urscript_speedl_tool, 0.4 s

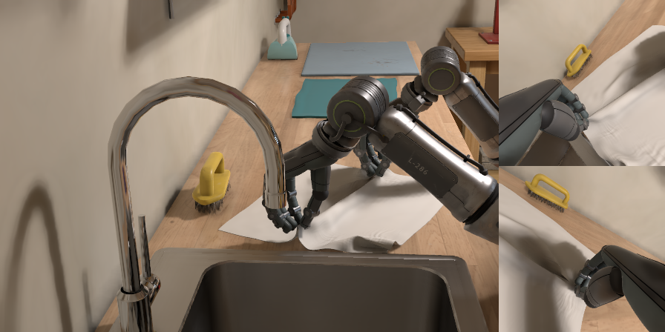R 246 508 1308, -1 100 1, -85 -1 52, 0, tips 19 49 146, 25 66 148, 5 67 148, -15 64 145, -33 66 130. L 69 482 1019, 0 100 0, 79 0 -62, 0, tips 19 -52 146, 25 -67 148, 5 -69 148, -15 -65 145, -33 -67 130. Camera 527, -2 35 94, 100 4 0

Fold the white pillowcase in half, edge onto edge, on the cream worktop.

speedl(in_tool([0.003, 0.000, -0.099, -0.22, 0.01, 0.03]), a=5) # right
rq_move(255) # right
set_thumb([0.000, 0.000, 0.000]) # right
set_index([0.000, 0.000, 0.000]) # right
set_middle([0.000, 0.000, 0.000]) # right
set_ring([0.000, 0.000, 0.000]) # right
set_little([0.002, -0.002, 0.000]) # right
speedl(in_tool([-0.002, 0.001, -0.051, -0.01, 0.00, -0.11]), a=5) # left
rq_move(255) # left
set_thumb([0.000, 0.000, 0.000]) # left
set_index([0.000, 0.000, 0.000]) # left
set_middle([0.000, 0.000, 0.000]) # left
set_ring([0.000, 0.000, 0.000]) # left
set_little([0.000, 0.000, 0.000]) # left
